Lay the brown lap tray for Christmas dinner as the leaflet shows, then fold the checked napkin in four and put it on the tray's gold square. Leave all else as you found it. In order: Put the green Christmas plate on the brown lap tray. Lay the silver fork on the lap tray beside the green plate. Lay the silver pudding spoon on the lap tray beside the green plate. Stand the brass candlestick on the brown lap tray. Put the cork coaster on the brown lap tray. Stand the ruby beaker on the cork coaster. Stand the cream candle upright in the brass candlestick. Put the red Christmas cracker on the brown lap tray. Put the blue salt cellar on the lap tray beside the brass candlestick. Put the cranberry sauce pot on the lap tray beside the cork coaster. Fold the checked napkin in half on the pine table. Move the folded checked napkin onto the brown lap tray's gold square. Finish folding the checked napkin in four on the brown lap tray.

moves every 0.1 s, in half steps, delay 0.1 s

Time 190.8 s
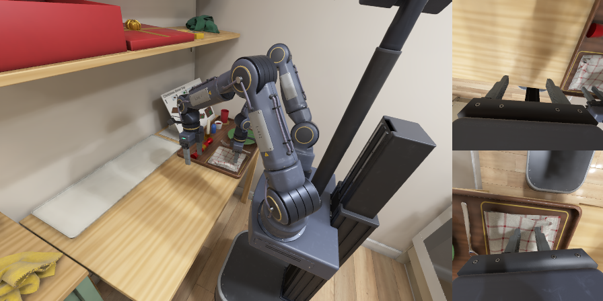C536 R534671466499600498474498403030e562541480 L483635417511598486541508591080e523535378

R502516499
R502512499
hold
hold
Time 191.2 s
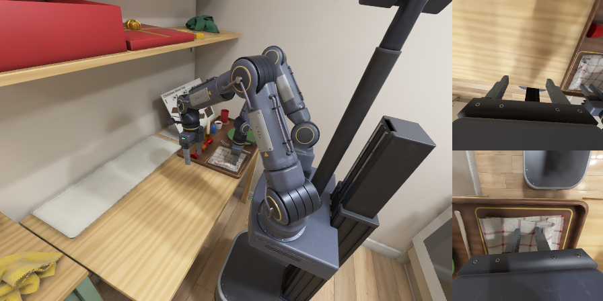C536 R534675466500600498469498405030e557543479 L483635417511598486541508591080e523535378

hold
hold
R499502490500500500540
R496502483500500500540
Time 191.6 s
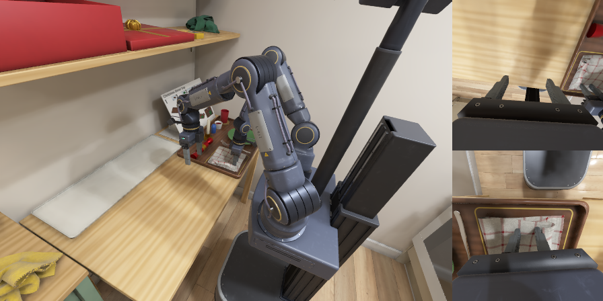C536 R534675466500600498469498405030e557543479 L483635417511598486541508591080e523535378

R495502476500500500540
R495502473501500502540
R493502474501500502540
R495502476500500500530
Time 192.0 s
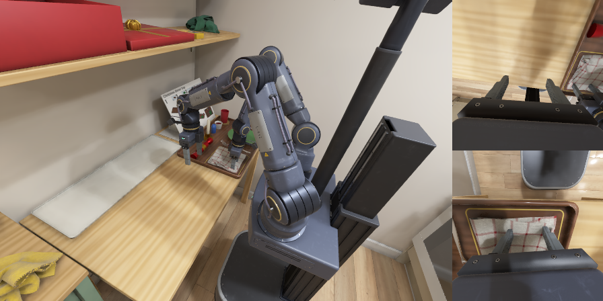C536 R532675461499600499469499405070e554542475 L483635417511598486541508591080e523535378

R498502486
hold
R502502499498500501497
hold
hold
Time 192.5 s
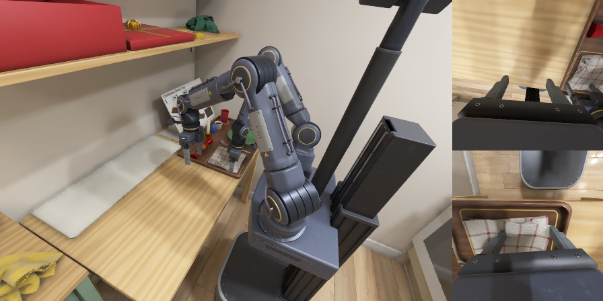C536 R531676459500600500469500405092e551542472 L483635417511598486541508591080e523535378

R503502497497500500496
R502502496497500500509
R500502497498500501500
hold
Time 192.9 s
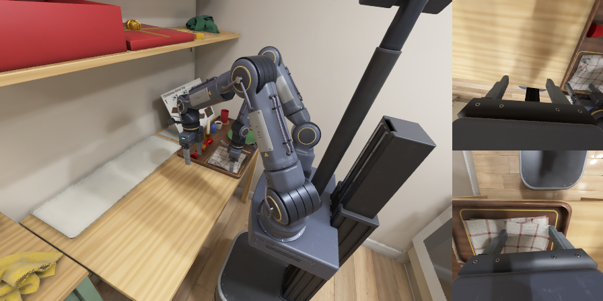C536 R531676459500600499469499405089e552542472 L483635417511598486541508591080e523535378

hold
R503480497
R502458496
R499438493
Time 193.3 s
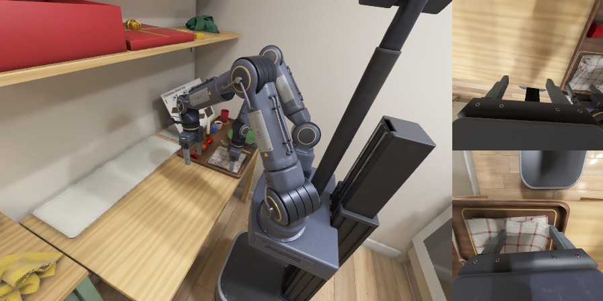C536 R531673458500600499469499405091e553541473 L483635417511598486541508591080e523535378

R495424486
R490418474
R486418462
R480432443
